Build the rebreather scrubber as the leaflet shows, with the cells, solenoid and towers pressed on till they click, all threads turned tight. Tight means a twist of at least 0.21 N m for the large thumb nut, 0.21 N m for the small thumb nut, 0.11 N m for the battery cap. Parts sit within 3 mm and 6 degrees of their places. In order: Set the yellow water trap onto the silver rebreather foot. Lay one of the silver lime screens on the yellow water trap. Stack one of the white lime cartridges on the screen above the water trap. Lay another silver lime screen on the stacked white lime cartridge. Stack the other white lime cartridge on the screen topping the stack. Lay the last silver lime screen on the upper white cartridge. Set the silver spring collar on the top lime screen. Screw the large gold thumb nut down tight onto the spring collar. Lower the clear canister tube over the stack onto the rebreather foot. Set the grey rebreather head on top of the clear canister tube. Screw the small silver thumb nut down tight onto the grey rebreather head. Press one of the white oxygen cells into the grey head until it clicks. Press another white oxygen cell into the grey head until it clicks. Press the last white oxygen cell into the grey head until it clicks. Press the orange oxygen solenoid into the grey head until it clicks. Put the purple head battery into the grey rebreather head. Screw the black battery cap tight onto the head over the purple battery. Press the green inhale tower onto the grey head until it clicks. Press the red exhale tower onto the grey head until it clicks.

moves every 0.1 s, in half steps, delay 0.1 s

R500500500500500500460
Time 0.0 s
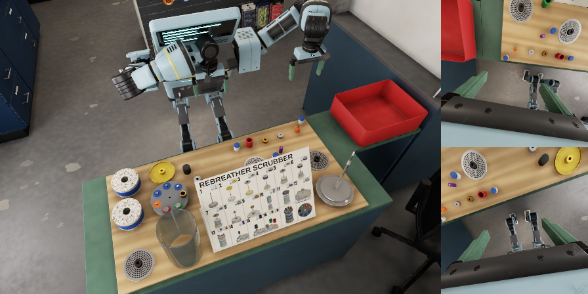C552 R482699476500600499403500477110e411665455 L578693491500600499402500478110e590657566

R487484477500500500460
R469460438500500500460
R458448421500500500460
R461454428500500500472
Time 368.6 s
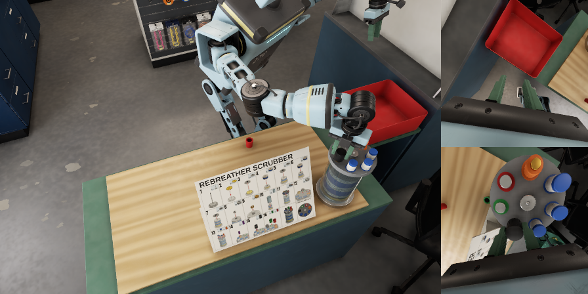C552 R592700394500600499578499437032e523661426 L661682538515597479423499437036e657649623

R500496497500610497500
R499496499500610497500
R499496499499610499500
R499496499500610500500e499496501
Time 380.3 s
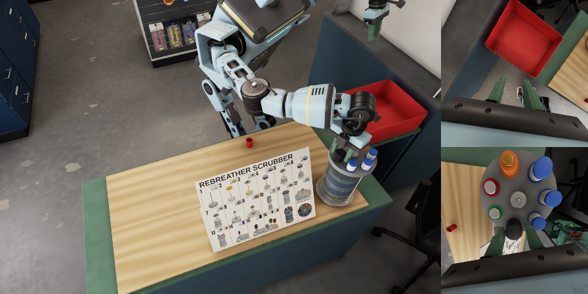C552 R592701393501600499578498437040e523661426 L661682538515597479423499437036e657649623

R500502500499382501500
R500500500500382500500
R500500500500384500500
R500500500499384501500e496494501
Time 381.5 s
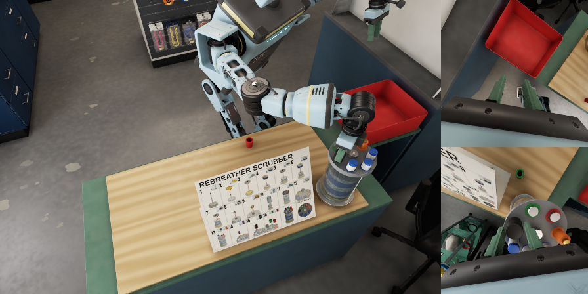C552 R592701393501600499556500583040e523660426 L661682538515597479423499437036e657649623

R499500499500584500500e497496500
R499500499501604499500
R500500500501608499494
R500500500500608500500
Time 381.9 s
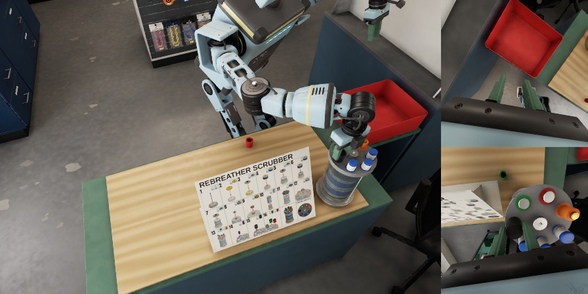C552 R592701393501600499597500525032e523660426 L661682538515597479423499437036e657649623

R500500500501608499500e497498500
R501500501500610497500
R501500501500610500500
R503500500501608499500
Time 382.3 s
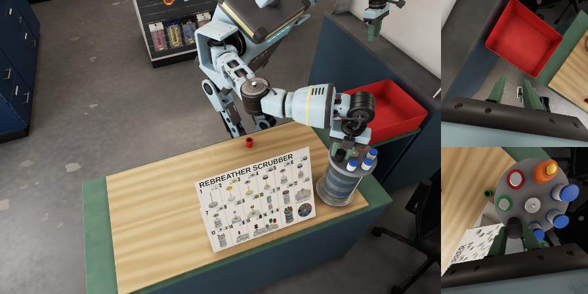C552 R592701393501600499589499455032e522660426 L660682538515597479423499437036e657649623

R503500500500608497500e499500499
R503500500499608499500
R503500500500610497500
R504500499500610497500
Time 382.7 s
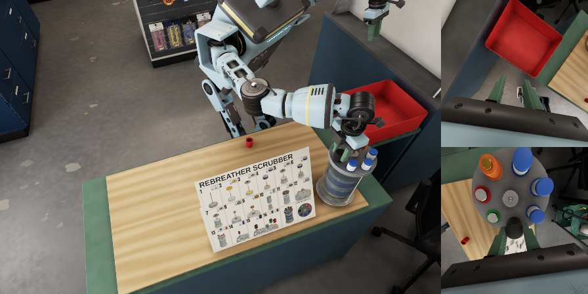C552 R591701394501600499517499402032e522661426 L660682538515597479423499437036e657649623

R504500499500608500500e500496503
R503500497500608500500
R503500497500610497500
R504500496500610497500
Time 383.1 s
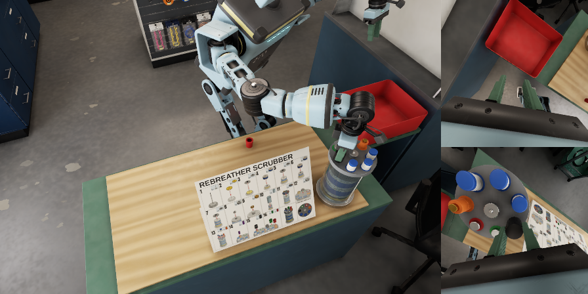C552 R591701394501600499440500420032e522661426 L660682538515597479423499437036e657649623

R504500496500610497500
R504500496500608497500e500498500
R503500494500608497500
R503500494500610497500
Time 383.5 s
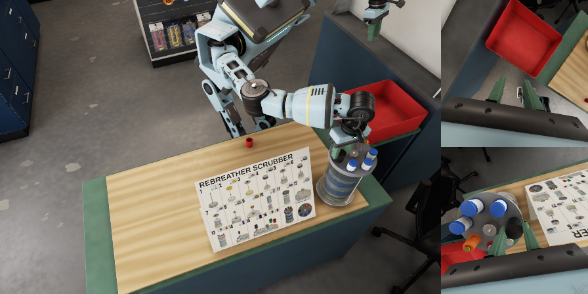C552 R592701394500600499401500490032e523661426 L660682538515597479423499437036e657649623

R502500496500608497500
R502500496499590499500e497498500
R500500494499568499500
R500500494499558499500
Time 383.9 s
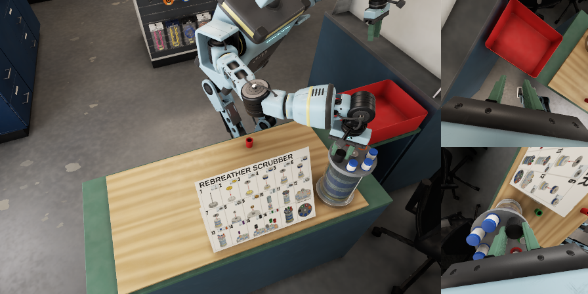C552 R592701394501600499416501553032e523662426 L661682538515597479423499437036e657649623

R500500500500488500500
hold
hold
hold
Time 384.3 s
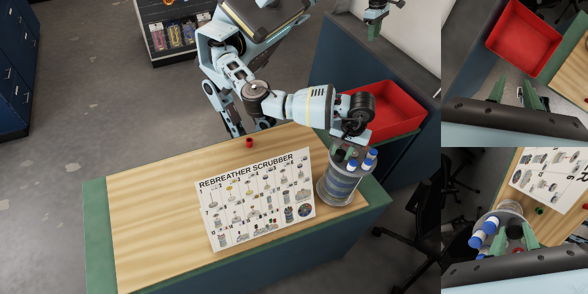C552 R592701394500600499413501550033e523662426 L661682538515597479423499437036e657649623

hold
R501500501500520500500
R501500501500538500500
R501500501500530500500
hold
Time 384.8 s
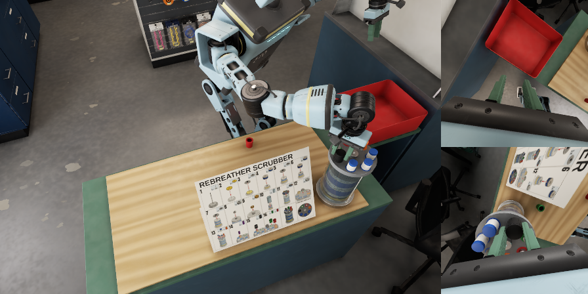C552 R592701394500600499422501563033e523662426 L660682538515597479423499437036e657649623

hold
R501500501500502500520
hold
hold
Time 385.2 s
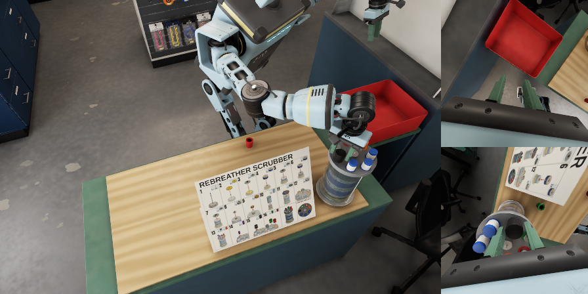C552 R592701394500600499423501564048e523662426 L661682538515597479423499437036e657649623

hold
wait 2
R497468503
R491436511e494464500
R476426539e468462492
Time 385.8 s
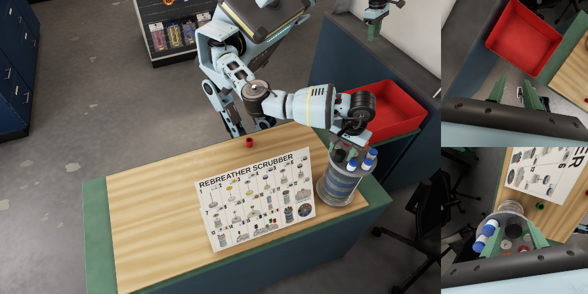C552 R592699394500600499424501565053e523661426 L661682538515597479423499437036e657649623

R457442565e438468484
R445480582e418478481
R442520588501498501500e413496483
R448566576498482504500
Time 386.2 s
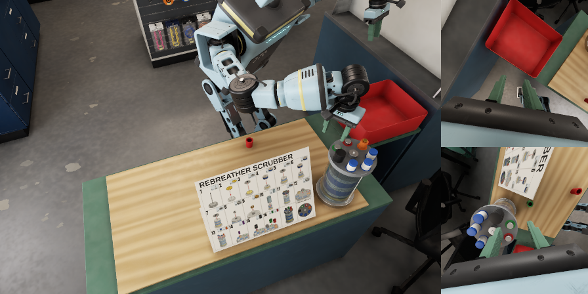C552 R584687407501600498424502565053e511654423 L661682538515597479423499437036e657649623

R462596556491462508500
R474620536486448511500
R482622522481438509500e479542495
R487624512480432508500e480540497
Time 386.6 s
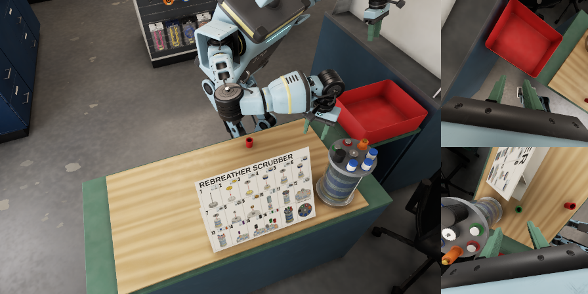C552 R575709420497599489408501538053e500664421 L661682538515597479423499437036e657649623

R493622507480432505500e486552500
R500622503479436501500
R501626501479438498500
R500608500484450498500
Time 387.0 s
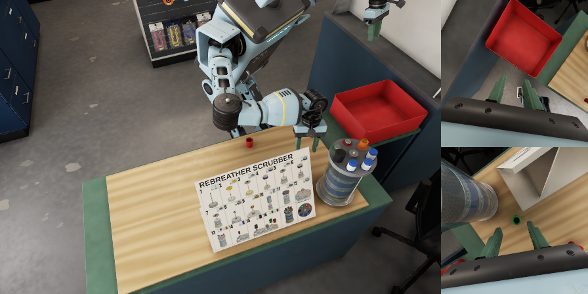C552 R574736421504596472401500489053e497675421 L661682538515597479423499437036e657649623

R501582499489468497500
R501552499494484497500
R500530500e501506501
R500514500
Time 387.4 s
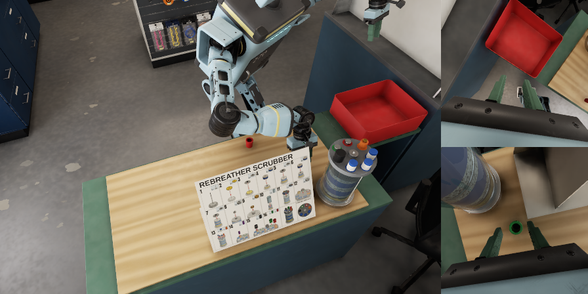C552 R574752421511594467406500467053e496681422 L661682538515597479423499437036e657649623

hold
R500502500
hold
hold
R499524501
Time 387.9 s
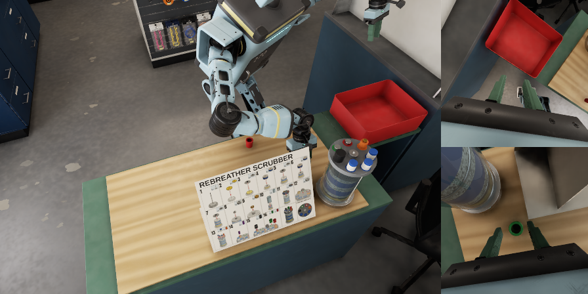C552 R574753421511594467405500468053e496681422 L661682538515597479423499437036e657649623

R497544503
R499546501
R500534500
R501520501
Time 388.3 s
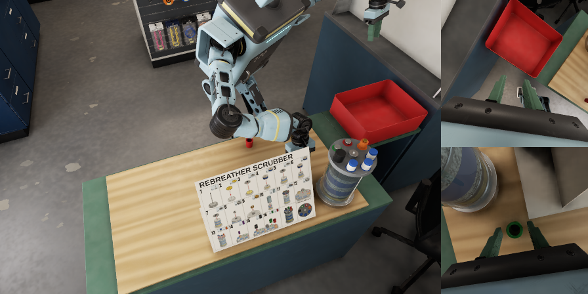C552 R574761421511594467405500468053e497684422 L661682538515597479423499437036e657649623

R500510500
hold
hold
hold
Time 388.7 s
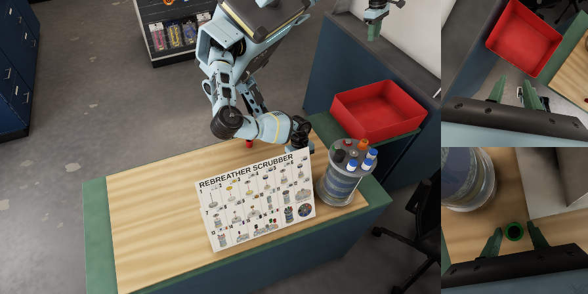C552 R574764421511594467405500468053e497686423 L661682538515597479423499437036e657649623

R500500500499500501472
hold
hold
hold
hold
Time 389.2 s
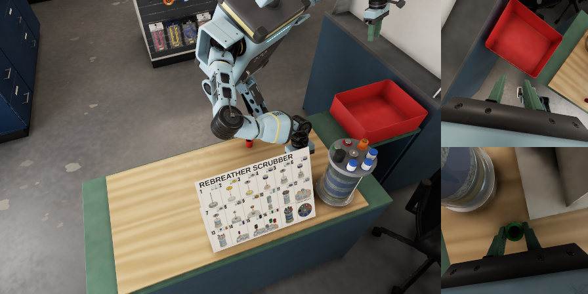C552 R574764421511594467405499468034e497686423 L661682538515597479423499437036e657649623

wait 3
R500470500
R500438500500504500500e493468493
R500412500500516500500e497458491
R500398500500530500500e504458493
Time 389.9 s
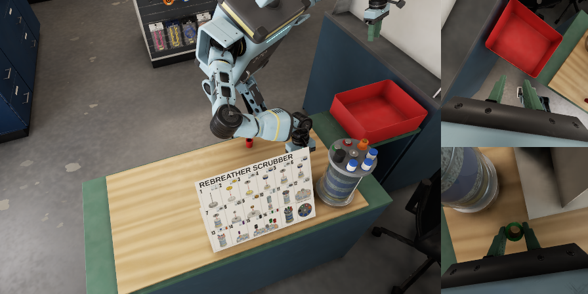C552 R574757421511594467405500469034e497683422 L661682538515597479423499437036e657649623

R500388497500540500500e511458495
R500386497500544500500e521456496
R502388496500546500500e526456498 L500500500
R503390494501548501500e534456501
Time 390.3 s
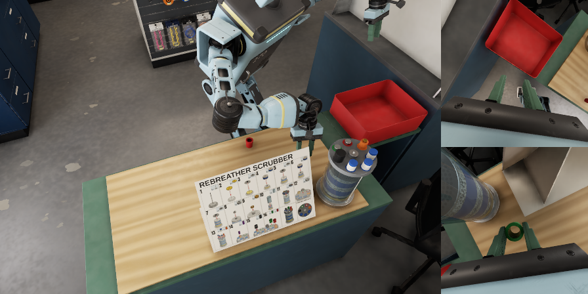C552 R574730421501594465400501500034e500671421 L661682538515597479423499437036e657649623

R507390493501544501500e532454502
R513390490500538500500e532440505
R520394484499526501500e531422509
R529400475499514501500e533408518 Le500500500
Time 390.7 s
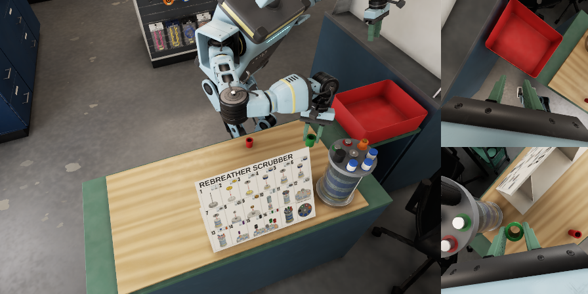C552 R576706419490594467405500531034e507657422 L661682538515597479423499437036e657649623

R549418462500506500500e546424523
R567438448e556452524
R565466449
R552482459
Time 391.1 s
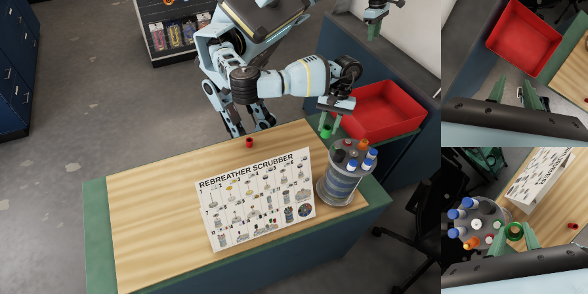C552 R587690410488594468406500535034e519646427 L661682538515597479423499437036e657648623

R532492475
R517496486
R507500493
R504502496
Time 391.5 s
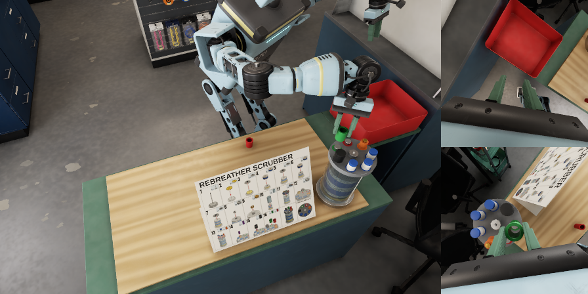C552 R593688405488594468406500535034e524646429 L660682538515597479423499437036e657649623

hold
R500500500
hold
hold
R500522500
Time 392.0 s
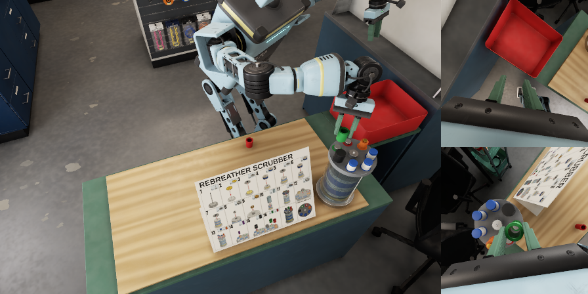C552 R594688405488594468406500535034e524646429 L661682538515597479423499437036e657649623

R501542501
R501542501
R500528500
R500518500
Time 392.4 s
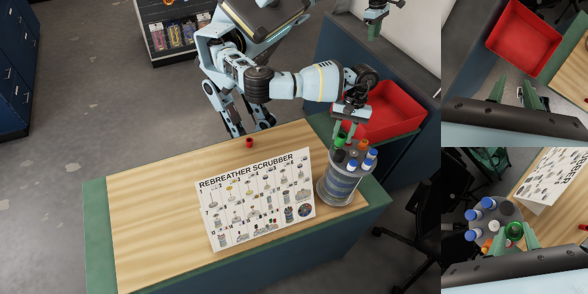C552 R594696405488594468406500535034e524650428 L661682538515597479423499437036e657649623

R500510500
R500504500501500501500
hold
R500500500
